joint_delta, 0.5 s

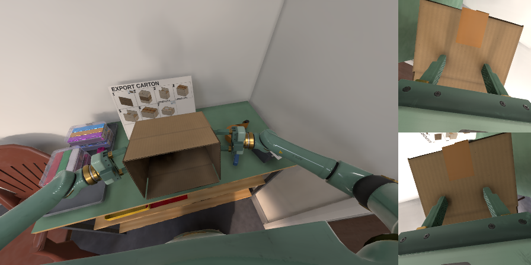R joints 31 49 -51 97 155 -46 18, 447 -107 189, 22 97 -12, -27 -6 -96, 70. L joints 2 58 -27 107 162 -41 8, 410 197 189, 43 -90 -9, 28 4 96, 70. Torso joints 378. Base. Head -7 50. Camera 129 -9 631, 64 -8 -77, -12 -99 0

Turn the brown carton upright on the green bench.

R621573341597374690750499 L597615352600412717696499 B500500500 E501500
